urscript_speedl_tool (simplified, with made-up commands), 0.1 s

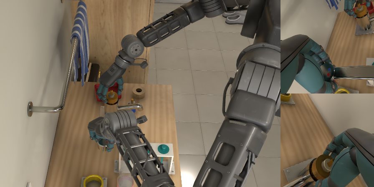R -58 1042 1094, 0 100 0, -80 0 -60, 54, tips 15 12 124, 24 81 126, 6 81 125, -10 40 65. L -66 949 774, 0 100 0, 62 0 -78, 36, tips 15 -20 124, 23 -71 125, 7 -71 126, -10 -43 56. Base. Camera 1155, 4 68 73, 100 -5 0

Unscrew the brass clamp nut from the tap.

right: speedl(in_tool([0.004, 0.005, 0.002, 0.02, 0.00, 1.11]), a=5)
right: rq_move(112)
right: set_thumb([0.000, 0.000, 0.000])
right: set_index([0.000, 0.000, 0.000])
right: set_middle([0.000, 0.000, 0.000])
right: set_ring([0.000, 0.000, 0.000])
left: speedl(in_tool([0.000, 0.000, 0.000, 0.00, 0.00, 0.00]), a=5)
left: rq_move(201)
left: set_thumb([0.000, 0.000, 0.000])
left: set_index([0.000, 0.000, 0.000])
left: set_middle([0.000, 0.000, 0.000])
left: set_ring([0.000, 0.000, 0.000])
set_base([0.000, 0.000, 0.00])
